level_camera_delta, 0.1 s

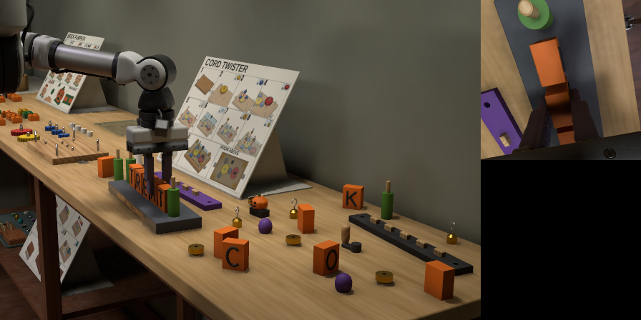R -160 376 1349, 0 100 0, -90 0 -43, 21. Base. Camera 434, 0 23 97, 100 0 0

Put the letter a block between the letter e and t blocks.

R500502500500500500514 B500500500
